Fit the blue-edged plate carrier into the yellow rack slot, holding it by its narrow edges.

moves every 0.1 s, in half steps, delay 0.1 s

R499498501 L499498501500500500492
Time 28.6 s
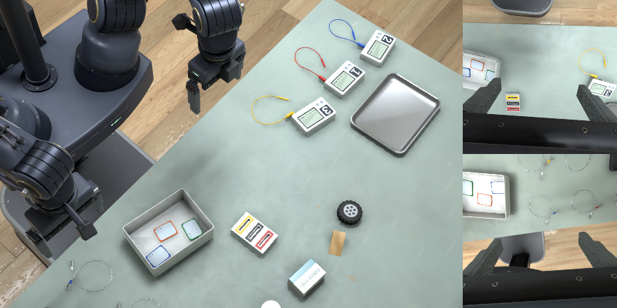C560 R435770363500600500433500426110e366697398 L498764439500600500567500574110e466695510

L493508487497510500500
L486520466493524499484
L478528454490532499500
L475530448489536500490
L478530451489536500500
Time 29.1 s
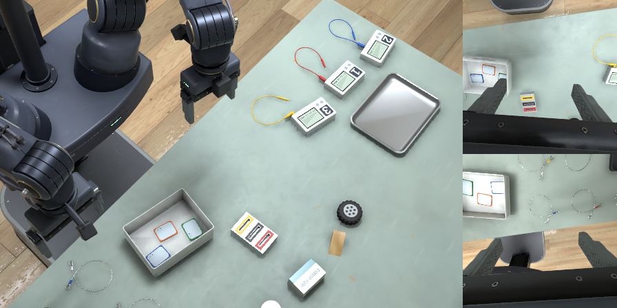C560 R435770363500600500433500426110e366697398 L495769431500600495580503561087e467695507

L478530451489536500492
L478530451489536500500
L477530449489536500492
L477530449489534500500
L478530451489534500492
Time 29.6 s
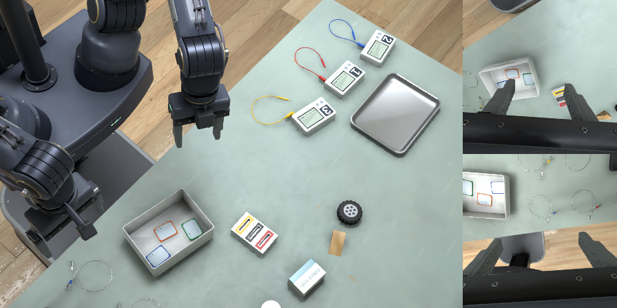C560 R435770363500600500433500426110e366697398 L488778417496599486595508529070e471697499

L480530452489534500500
L478530451489536500492
L477530449487536499500
L477530449487536499492
L478528451489534500500
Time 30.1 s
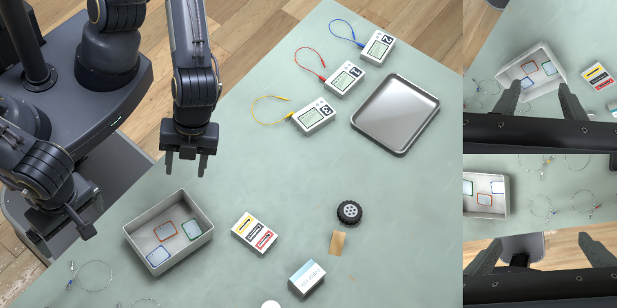C560 R435770363500600500433500426110e366697398 L482788401489597477599509491046e478702487

L480530452489534500492
L480532452489536500500
L478532451489536500500
L478532451489536500500
L478532451489536500500
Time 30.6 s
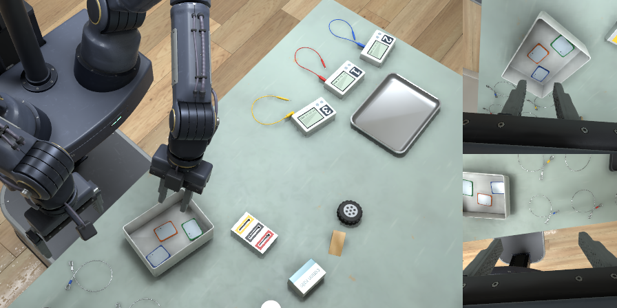C560 R435770363500600500433500426110e366697398 L476797387480594473590507457038e484710475

L478534454489534500500
L480536455487534499500
L483540461487534499500
L486544469489534500500
L491534483492524500500
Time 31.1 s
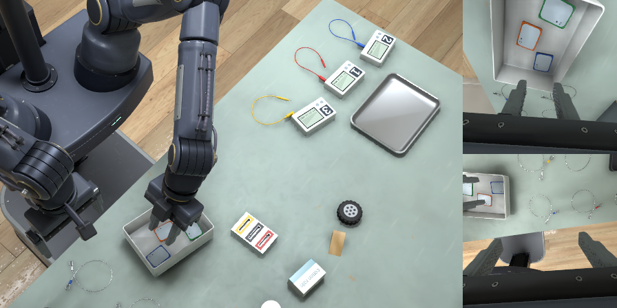C560 R435770363500600500433500426110e366697398 L471806376472592472573502432038e489720466

L497514494
hold
L500498503500500500500
hold
hold
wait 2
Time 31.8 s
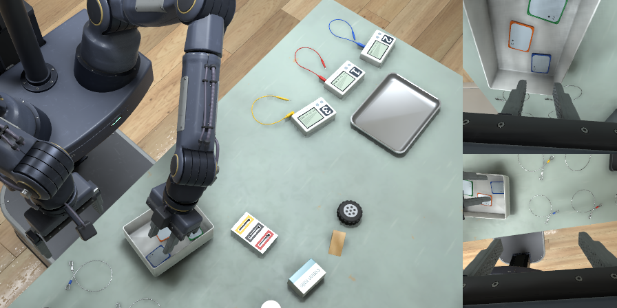C560 R435770363500600500433500426110e366697398 L471810374469591472568500427038e492725463

L499496504
hold
hold
L499504501499500501500
L499528501493500507500
L500552503487500513500
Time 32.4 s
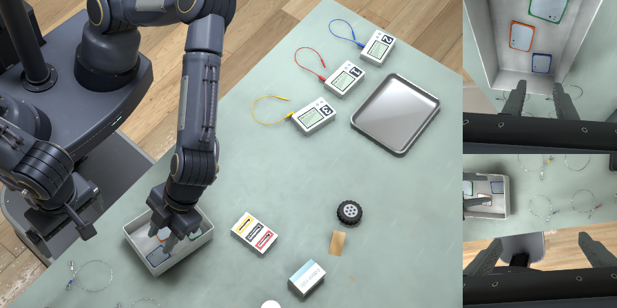C560 R435770363500600500433500426110e366697398 L471811375469590471568500427038e492725463

L501558504487500513500
L500546503490500510500
L497534503494500506500
L499522501497500503500
L499512501
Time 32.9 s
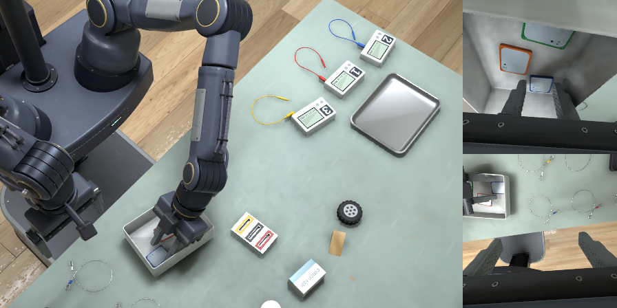C560 R435770363500600500433500426110e366697398 L471824375460584464568500427038e500734464

hold
hold
hold
L499498501500500500462
hold
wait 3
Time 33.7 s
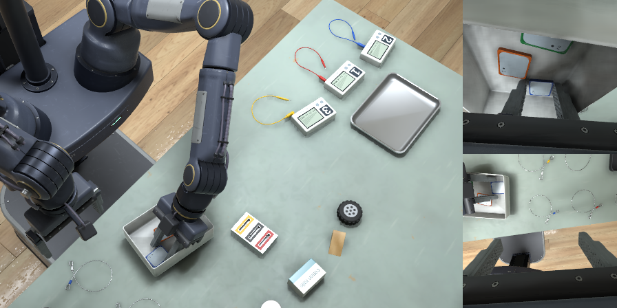C560 R435770363500600500433500426110e366697398 L471825375460584464568500427035e501736464

hold
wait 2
L501474504500502497500
L501452504500504494500
L501446504501510484500
L504454504501516476500
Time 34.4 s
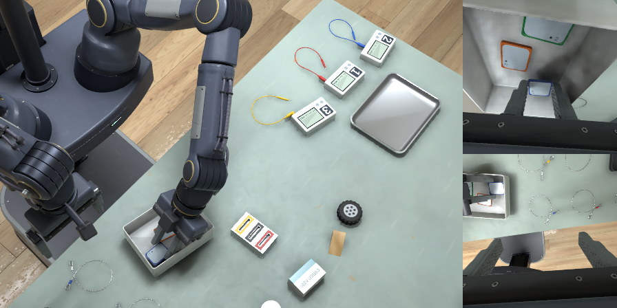C560 R435770363500600500433500426110e366697398 L471820375461585464567499426034e499732465

L509460506501518470500
L513462507503520469500
L518464510503520469500
L526470511501520470500
L527474512501520470500
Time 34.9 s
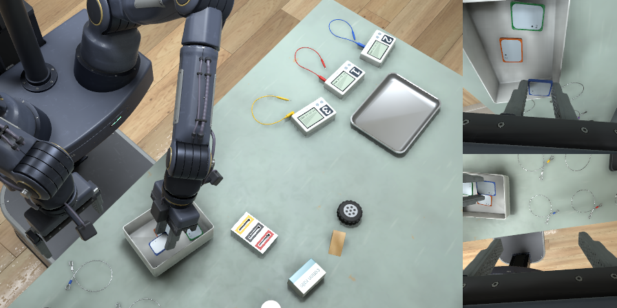C560 R435770363500600500433500426110e366697398 L474809376480593470551484415034e490721465

L531480514503520469500
L530484515504520470500
L533486515503520472500
L533488515501520470500
L534488514501520470500
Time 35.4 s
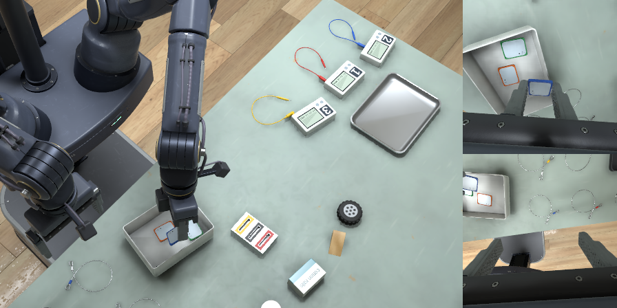C560 R435770363500600500433500426110e366697398 L482803380501597474527475407034e485715467

L531490514501520470500
L536492515503518469500
L533494515503518469500
L533496515501520470500
L534496517501520470500
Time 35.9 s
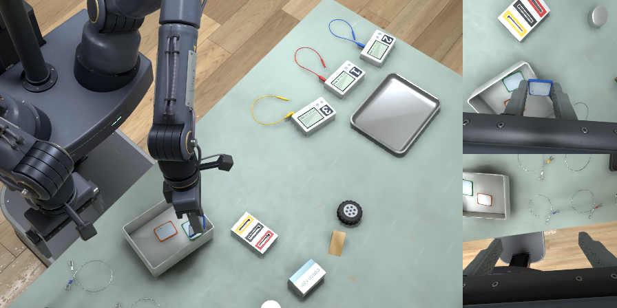C560 R435770363500600500433500426110e366697398 L492801383524593473501472404034e480711469

L534496517501520470500
L534498517503520469500
L534498517503520469500
L533500515501520470500
L533502515501520470500
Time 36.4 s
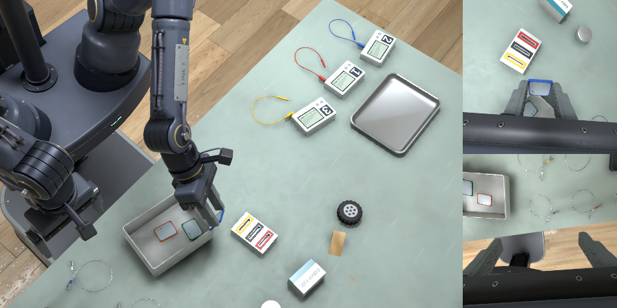C560 R435770363500600500433500426110e366697398 L502801387544584468475477406034e476707471

L534504517501518470500
L533504515501518470500
L534508517501520467500
L530512515501520470500
L524522512503520469500
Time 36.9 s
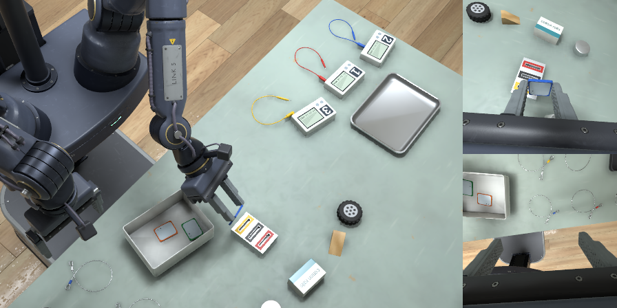C560 R435770363500600500433500426110e366697398 L512803391560568458451490414034e472706469

L518530510501520470500
L509534506500516477500
L503532503500510486500
L499520501
hold
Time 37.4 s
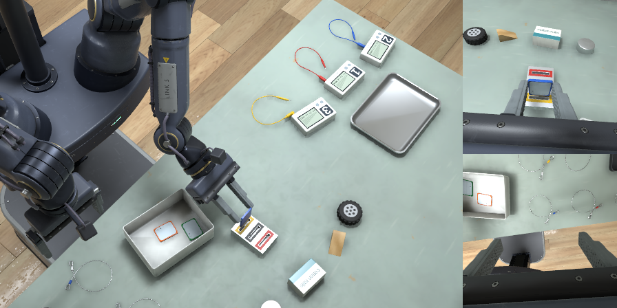C560 R435770363500600500433500426110e366697398 L515811392566556450439502421034e475712463

hold
hold
L499502501
L499508501
L499508501
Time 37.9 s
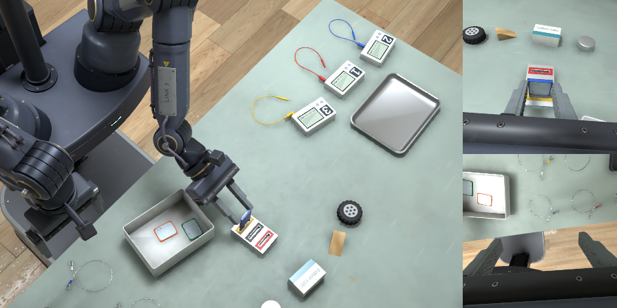C560 R435770363500600500433500426110e366697398 L515813392566555450438502421034e476712462

L499506501
L499504501
L500502503
L500504503
L500506503
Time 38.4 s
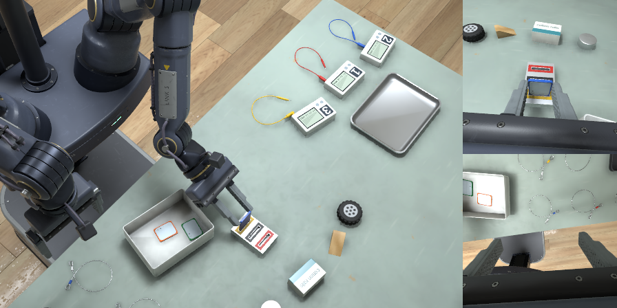C560 R435770363500600500433500426110e366697398 L515814392566555450438502421034e476714461

hold
hold
hold
L499504501
L499510501
L500510500
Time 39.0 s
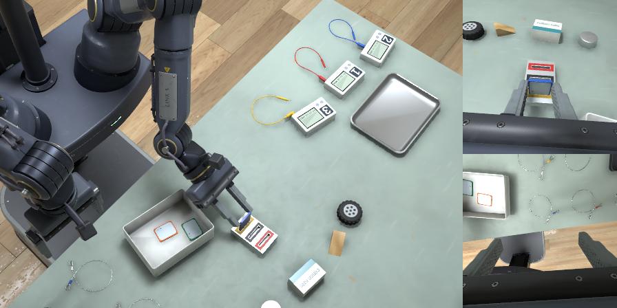C560 R435770363500600500433500426110e366697398 L515816392566555450438502421034e477715460

L500506503
L500502503
hold
hold
L499500501500500500521
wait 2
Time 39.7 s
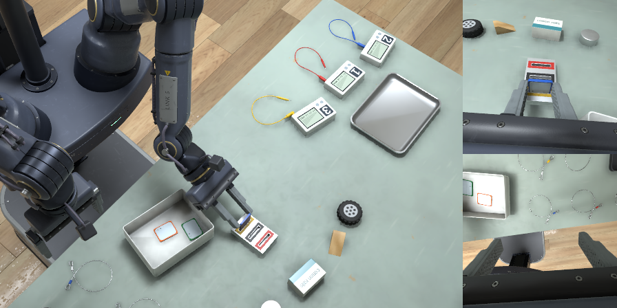C560 R435770363500600500433500426110e366697398 L515817392567555450438503421034e477716459

hold
hold
hold
hold
hold
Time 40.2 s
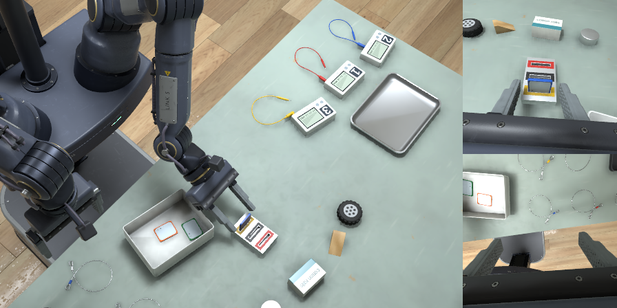C560 R435770363500600500433500426110e366697398 L515818392567555450438503421055e477716459

L493484507
L483460514
L473438521
L468424524
L468418524
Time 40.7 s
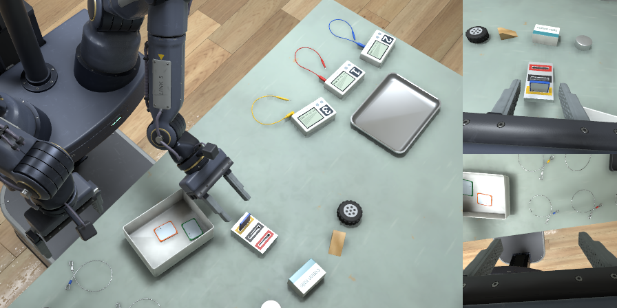C560 R435770363500600500433500426110e366697398 L511808396567555450438503421055e474710464

L473424521
L482446516
L492474509
hold
hold
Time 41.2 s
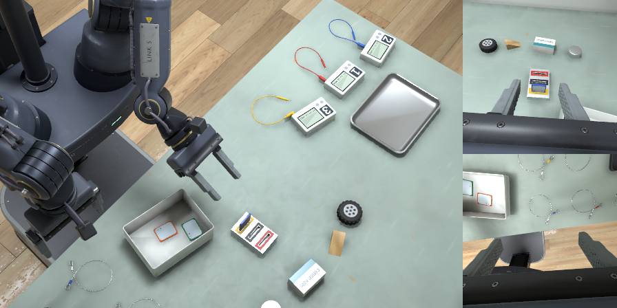C560 R435770363500600500433500426110e366697398 L506794399566555450438503421055e467700478

hold
L499498501
hold
hold
hold
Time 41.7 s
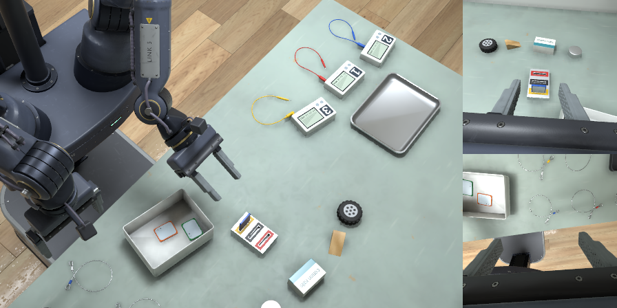C560 R435770363500600500433500426110e366697398 L506794399567555450438503421055e467700478

hold
hold
hold
hold
hold
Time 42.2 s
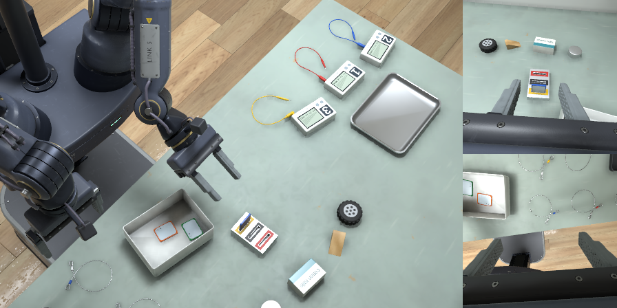C560 R435770363500600500433500426110e366697398 L506794399567555450438503421055e467700478

hold
hold
hold
hold
hold
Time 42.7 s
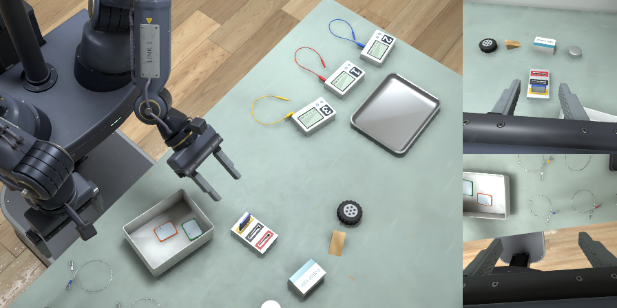C560 R435770363500600500433500426110e366697398 L506794399567555450438503421055e467700478

hold
hold
hold
hold
hold
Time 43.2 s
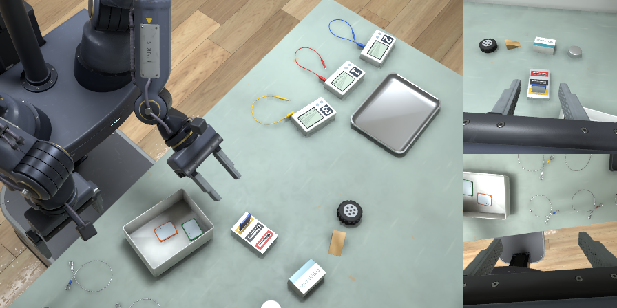C560 R435770363500600500433500426110e366697398 L506794399567555450438503421055e467700478

done
